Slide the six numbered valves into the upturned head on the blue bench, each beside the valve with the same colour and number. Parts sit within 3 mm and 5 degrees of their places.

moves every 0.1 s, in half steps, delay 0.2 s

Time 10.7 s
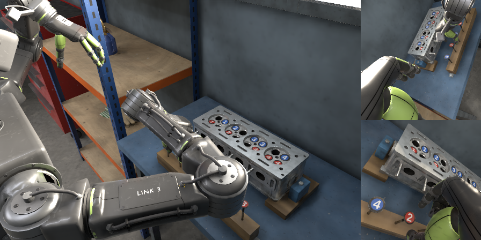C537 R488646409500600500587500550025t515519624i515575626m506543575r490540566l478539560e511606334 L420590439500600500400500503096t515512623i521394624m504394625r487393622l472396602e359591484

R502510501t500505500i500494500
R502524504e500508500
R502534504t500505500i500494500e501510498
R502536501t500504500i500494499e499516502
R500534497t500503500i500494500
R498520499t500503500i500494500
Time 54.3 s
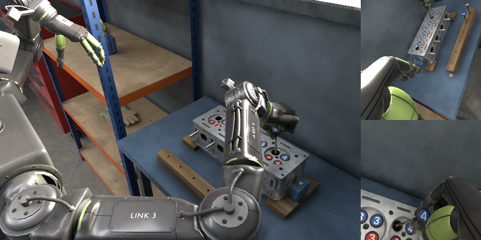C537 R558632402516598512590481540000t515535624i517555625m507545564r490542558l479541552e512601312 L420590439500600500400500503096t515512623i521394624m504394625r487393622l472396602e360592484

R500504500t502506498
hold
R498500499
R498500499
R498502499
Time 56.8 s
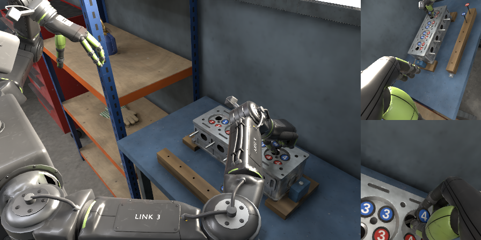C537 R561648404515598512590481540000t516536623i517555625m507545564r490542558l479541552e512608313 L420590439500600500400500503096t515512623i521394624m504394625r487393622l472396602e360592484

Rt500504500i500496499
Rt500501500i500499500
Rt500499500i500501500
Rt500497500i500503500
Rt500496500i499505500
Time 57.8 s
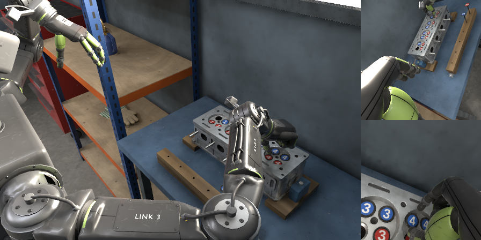C537 R561648404515598512590481540022t515521624i515571625m507545568r490542560l478540555e512608313 L420590439500600500400500503096t515512623i521394624m504394625r487393622l472396602e360592484

Rm500499504r500500502l500500502
Rr500500502
Rl500500502
Rr500499501
Rr500499501
hold
Rl501499501
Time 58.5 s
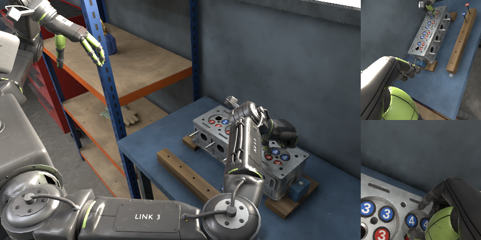C537 R561648404515598512590481540020t515522624i515571625m507543574r490540566l478540559e512608313 L420590439500600500400500503096t515512623i521394624m504394625r487393622l472396602e360592484

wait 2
R497486498t500497501i500503500
R494472495
R487456487499500502500t500497500i500503500e499474489 Le500500500
R480448474496498505500
R465458451495496506500
R449476429494496508500
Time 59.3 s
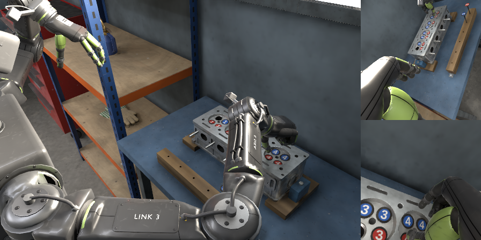C537 R559641402514598511590482540025t515519624i515575625m507543574r490540566l479539559e512603311 L420590439500600500400500503096t515512623i521394624m504394625r487393622l472396602e360592484

R444488417493494509500
R444494417493494509500
R444498417491494511500
R443498418491494511500
R444498419493494509500e468496431
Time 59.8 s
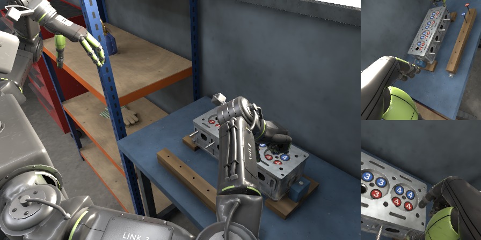C537 R545637382507600506589491545026t515518624i515575625m507543574r490540566l479539559e507602291 L420590438500600500400500503096t515512623i521394624m504394625r487393622l472396602e360592483

R446502423494496508500e463496427
R454512435495498506500
R466522453
R480526474
R492522491499498502500
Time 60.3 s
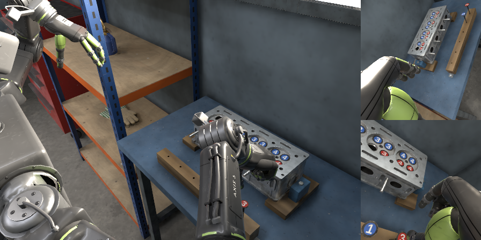C537 R532639362501600500587499549026t515518624i515575625m507543574r490540566l479539559e498603274 L420590438500600500400500503096t515512623i521394624m504394625r487393622l472396602e360592484

R497512498
hold
R500498500
hold
hold
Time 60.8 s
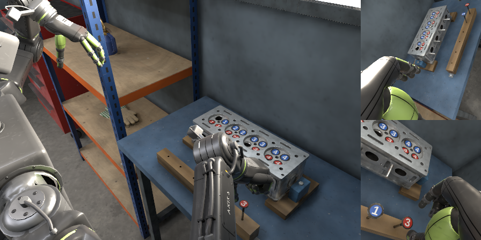C537 R530643360500600500587500549026t515518624i515575625m507543574r490540566l479539559e497604273 L420590439500600500400500503096t515512623i521394624m504394625r487393622l472396602e360592484

hold
R499498502
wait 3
R500514497t500505500i500495500
R498532496
R497544495t500505500i500494500
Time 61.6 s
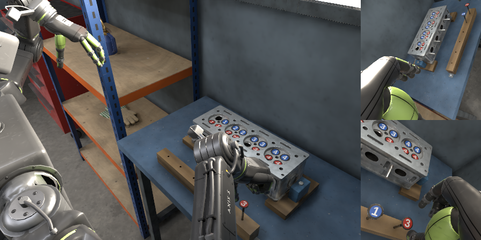C537 R530644360500600500587500549025t515519624i515574626m507543574r490540566l479539559e497604273 L420590439500600500400500503096t515512623i521394624m504394625r487393622l472396602e360592484

R495548496t500504500i500494500
R497544498t500503500i500494500
R498532499t500503500i500494500
R500516500t500503500i501494500
Rt500504500i501494500
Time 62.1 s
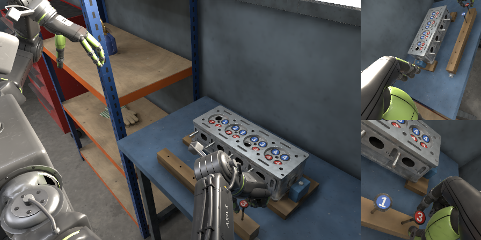C537 R530656360500600500587500549013t515526624i515565626m507543574r490540566l479539559e496607272 L420590439500600500400500503096t515512623i521394624m504394625r487393622l472396602e360592483

R497498500t500504500i501494500
Rt499504500i500494500
Rt499504500i500494500
Rt500504500i501494500
Rt500502500
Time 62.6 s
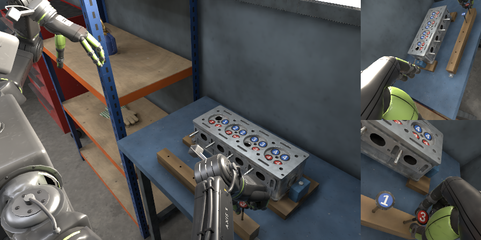C537 R530657360500600500587500549004t515531624i516556626m507543574r490540566l479539559e496607272 L420590439500600500400500503096t515512623i521394624m504394625r487393622l472396602e360592483

Rt501504499i501494498r500500499
Rt501507498i501489496m500500497r500500497l500500498
Ri501491496
Rt501507498m500500497r500500497l501500497
Ri501495498m500500497r500500497
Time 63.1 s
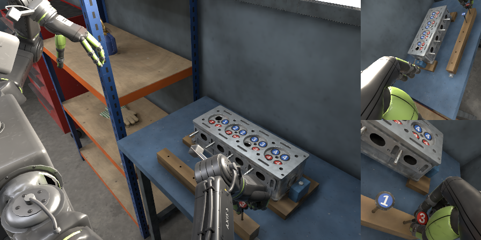C537 R530657360500600499587500549001t515532624i516553625m507543572r490540564l479539558e496607272 L420590439500600500400500503096t515512623i521394624m504394625r487393622l472396602e360592484

Rm500500497r500500497l501501498
Rm500500497r500500497l500500498
R498494499
R498482499m500500497r500501498l500500498
R498468499
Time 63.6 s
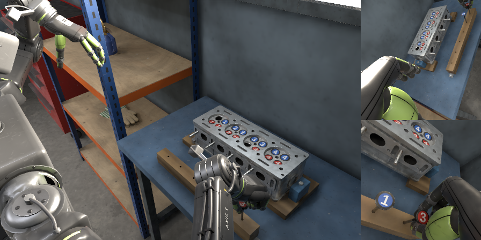C537 R530656360500600500587500549000t515533624i517553625m507543568r490540560l479540554e496607271 L420590439500600500400500503096t515512623i521394624m504394625r487393622l472396602e360592484

R497450500
R499436502m500501498r500501499l500501499
R501418506
R503406512499502502500
R511406534496504505500r499501499e533468555
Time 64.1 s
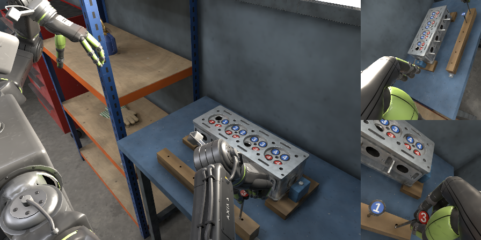C537 R530642360500600500587500549000t515534623i517552625m507544564r490541558l478541553e497604273 L420590438500600500400500503096t515512623i521394624m504394625r487393622l472396602e360592484

R517416559495504506500e543460581
R523438583492504507500e546458603
R528462597491506508500
R528482602491506508500
R530492603491506508500
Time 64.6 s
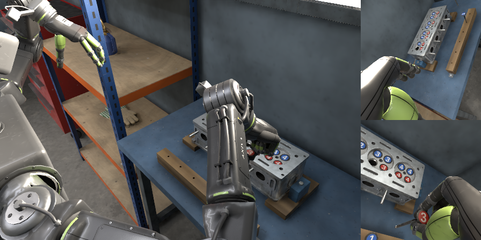C537 R535623377493600495589509545000t515534623i517552625m507545564r490542558l478541552e508595295 L420590439500600500400500503096t515512623i521394624m504394625r487393622l472396602e360592483

R530496603492508507500
R530498603492508507500
R528502602493506505500
R528506597495504503500
R521516576498504503500
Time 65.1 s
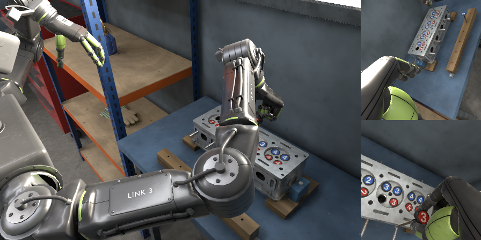C537 R544622405484598487590520539000t515534623i517552625m507545564r490542558l478541552e510590330 L420590439500600500400500503096t515512623i521394624m504394625r487393622l472396602e360592483

R514526552499502502500
R507530523e492506527
R500528503e501506498
R498518493e507510495
R499510494
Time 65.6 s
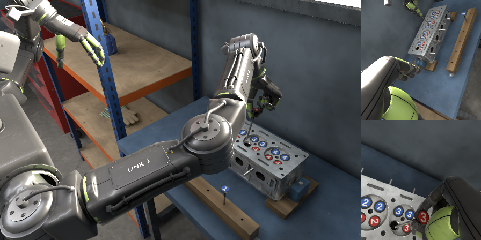C537 R547629418482597485590523537000t515534623i517552625m507545564r490542558l478541552e506591345 L420590439500600500400500503096t515512623i521394624m504394625r487393622l472396602e360592483

hold
hold
hold
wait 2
Rt502505499
R498496496
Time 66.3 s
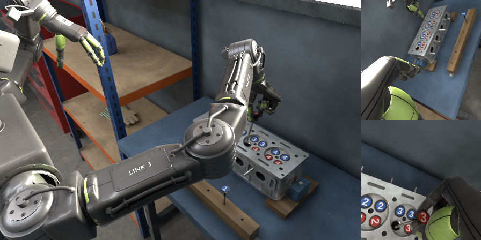C537 R547630418482597485590522537000t515534623i517552625m507545564r490542558l478541552e507592345 L420590439500600500400500503096t515512623i521394624m504394625r487393622l472396602e359591484

hold
R499498494
hold
R500498497
hold
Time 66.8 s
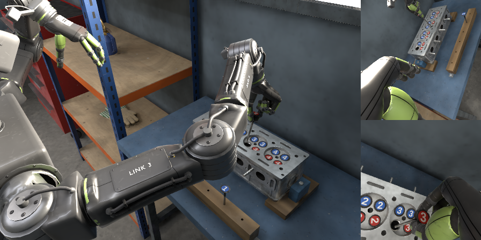C537 R547630417482597486590522537000t516534624i517552625m507545564r490542558l478541552e507592344 L420590439500600500400500503096t515512623i521394624m504394625r487393622l472396602e359591484

R498498499501500496500
R496500499502500488500
R494502498502498488500
R495506496
R497508495
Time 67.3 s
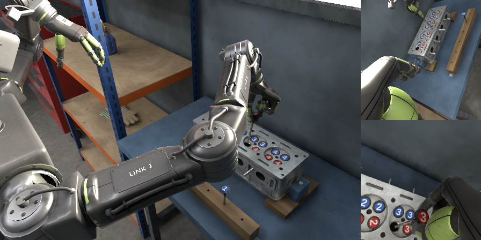C537 R546630418488598486591516538000t516534624i517552625m507545564r490542558l478541552e508593342 L420590439500600500400500503096t515512623i521394624m504394625r487393622l472396602e359591483

R498508496
R498506496
R498504496
hold
R498500499t500505499
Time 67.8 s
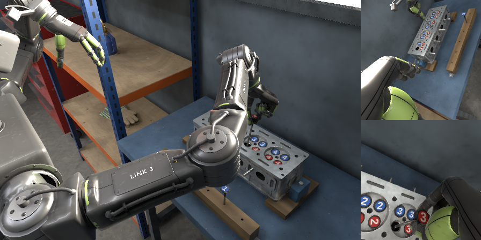C537 R546633417488598486591516538000t516534624i517552625m507545564r490542558l478541552e508594341 L420590439500600500400500503096t515512623i521394624m504394625r487393622l472396602e359591483

R498502499
hold
R500502497
R498502496
hold
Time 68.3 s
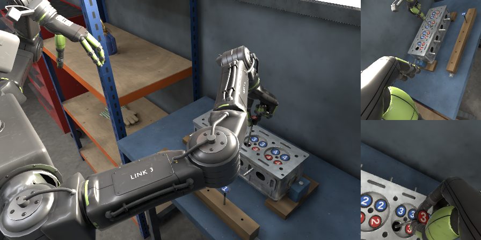C537 R546634417488598486591516538000t516534624i517552625m507545564r490542558l478541552e508594341 L420590439500600500400500503096t515512623i521394624m504394625r487393622l472396602e359591483

R500500497
R500500497
hold
hold
R495508496
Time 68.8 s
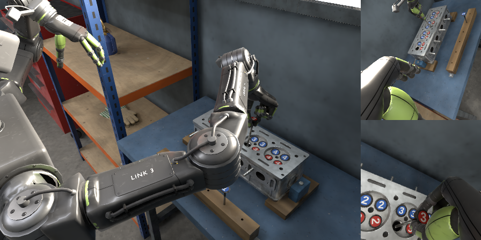C537 R546634417488598486591516538000t516534624i517552625m507545564r490542558l478541552e508595341 L420590439500600500400500503096t515512623i521394624m504394625r487393622l472396602e359591483

R494520495
R495530493
R496534492
R493536492
R492534494
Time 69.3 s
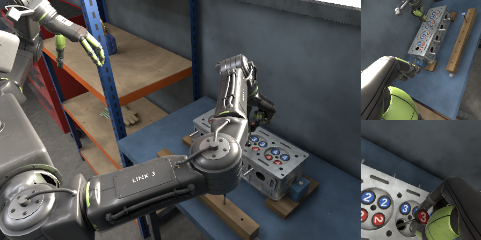C537 R545641416488598486591516538000t516534624i517552625m507545564r490542558l478541552e509598339 L420590439500600500400500503096t515512623i521394624m504394625r487393622l472396602e359591484

R492530494
R495520493e502506494
R498510496e500496500
R498502499e499496502
Re499500504
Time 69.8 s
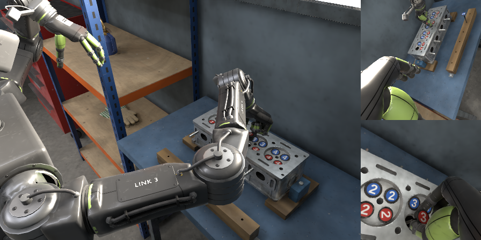C537 R544648415489598486591516538000t516534624i517552625m507545564r490542558l478541552e510600337 L420590439500600500400500503096t515512623i521394624m504394625r487393622l472396602e359591484

hold
Rt500504499i500497500
Rt500501500i500499500
Rt500499500i500501500
Rt500497500i500502499
Rt500495500i499504499
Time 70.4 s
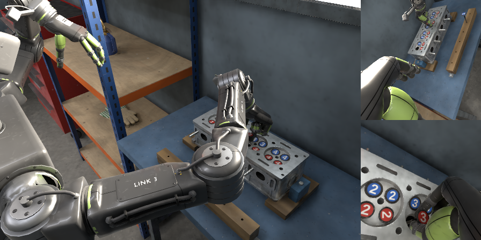C537 R544648415488598486591516538001t515533624i516554626m507545564r490542558l478541552e510600337 L420590439500600500400500503096t515512623i521394624m504394625r487393622l472396602e360592483

Rt500487500i499517499m500501503r500498503l500499502
Rt500489500i499517500m500500504r501497504l501498503
Ri499512500r500499506l500499505
Rt500499500i500503501m499499507
Rt500503501i500500501r500501503l500500503
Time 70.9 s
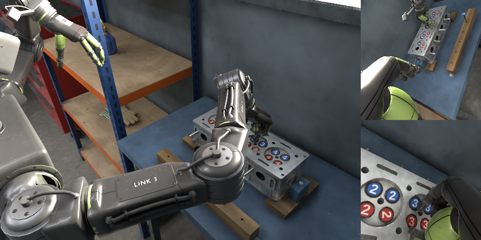C537 R544648415488598486591516538022t515521624i515571625m507545568r490539562l479539555e510600337 L420590439500600500400500503096t515512623i521394624m504394625r487393622l472396602e360592483

Rm500500502r500500502
Rt500502500m500500502r500500502l501500502
hold
hold
Rm500500501
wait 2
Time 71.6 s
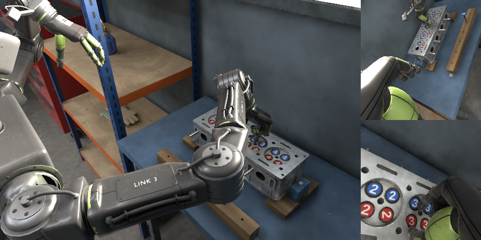C537 R544648415488598486591516538019t515523624i515571626m506544574r490540566l479539560e510600337 L420590439500600500400500503096t515512623i521394624m504394625r487393622l472396602e360592483

hold
R500484500t500494500i500505500
R501468498501500498500
R491456480502498497500
R477456456505496497500
R462470426508494496500
R450488406509494495500
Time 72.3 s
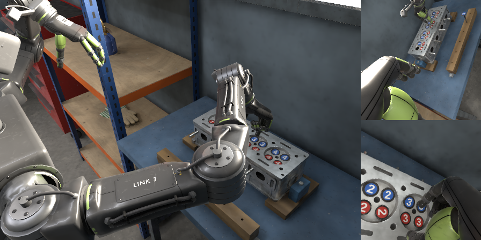C537 R542640412491599488591513539027t515518624i515576626m506544574r490540566l479539560e511597331 L420590439500600500400500503096t515512623i521394624m504394625r487393622l472396602e360592483

R446496398511492493500
R444498397511492493500
R445500399509492495500e480510384
R445504405507492495500e472508391
R454512420504494498500e470508409
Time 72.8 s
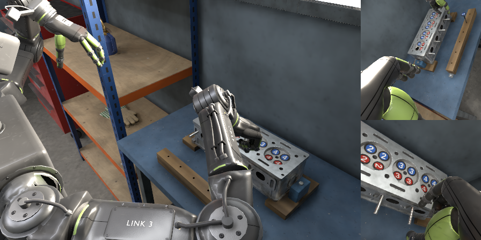C537 R528639386499600497589502546027t515517624i515576626m506544574r490540566l479539560e509600299 L420590439500600500400500503096t515512623i521394624m504394625r487393622l472396602e360592483

R465522438503498500500
R478524464
R490526484
R497516495
hold
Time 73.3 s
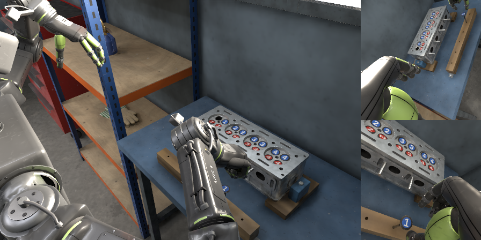C537 R520644372500600500587499549027t515517624i515576626m506544574r490540566l479539560e503603283 L420590438500600500400500503096t515512623i521394624m504394625r487393622l472396602e360592484

hold
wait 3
R499498502
hold
hold
hold
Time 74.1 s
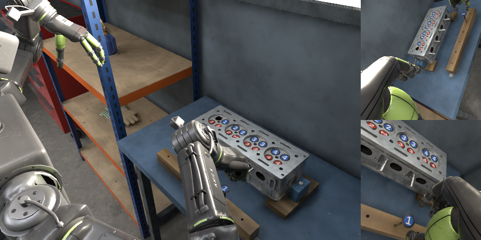C537 R520645372500600500587500549027t515517624i515576626m506544574r490540566l479539560e503603283 L420590439500600500400500503096t515512623i521394624m504394625r487393622l472396602e360592484

R497512500t500505500i500494499
R497526500
R497538500t500505500i500495500
R498542499t500504500i500497500
R498538499t500504500i500497500
R498528499i499496500
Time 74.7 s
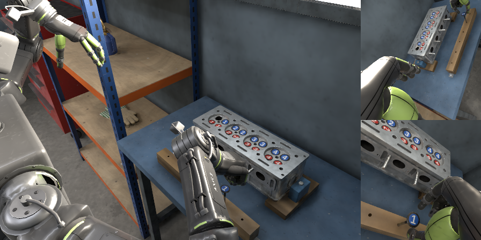C537 R520652372500600500587500549020t516522624i515571625m506544574r490540566l479539560e504606283 L420590439500600500400500503096t515512623i521394624m504394625r487393622l472396602e360592484

R498514499t499504500i499496500
Rt500504500i500496500
Ri500495500
Rt500504500i501495500
Rt499504500i500495500
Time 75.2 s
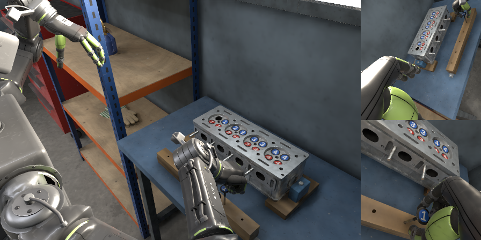C537 R520657372500600500587500549012t515528624i515566625m506544574r490540566l479539560e503607283 L420590439500600500400500503096t515512623i521394624m504394625r487393622l472396602e360592484

Rt500504500i501495500
Rt500504500i500495500
Rt500504500i500495500
Rt500504500i500495500
Rt500503499i500497499
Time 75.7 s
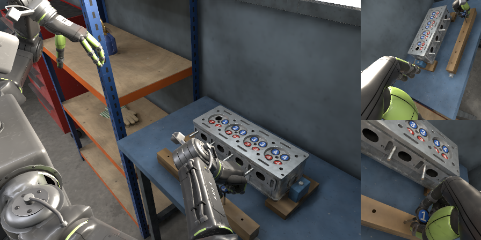C537 R520657372500600500587500549003t515533624i516559626m506544574r490540566l479539560e503607283 L420590439500600500400500503096t515512623i521394624m504394625r487393622l472396602e360592484

Rt501507498i501493497m500500497r500500497l500500498
hold
Rt501509498i501493498m500500497r500500497l501500497
Rm500500497r500500497
R498494499t500507498m500500497l501501498
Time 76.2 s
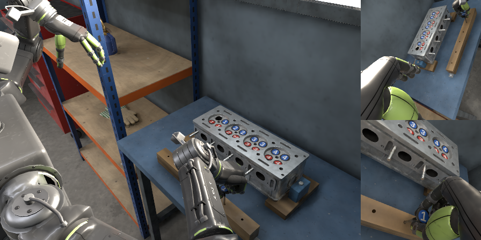C537 R520657372500600500587500549000t515535624i516555625m506544571r490540563l479539558e503607283 L420590439500600500400500503096t515512623i521394624m504394625r487393622l472396602e360592484

R498482499t500506498i501493498m500500497r500500497l500500498
R500466500
R499448502m500500497r500501497l500500498
R499432502
R498416503e502466507
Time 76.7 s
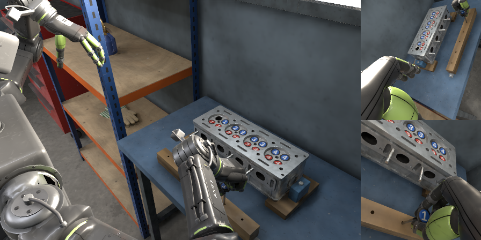C537 R520652372500600500587500549000t515536624i516555625m506544568r490540560l479540555e504605283 L420590439500600500400500503096t515512623i521394624m504394625r487393622l472396602e360592484

R498404512501500498500i501494498m500500498r500501499l500501499
R497404536502500497500
R497414562502500497500
R495440586502502494500
R494464600503502493500
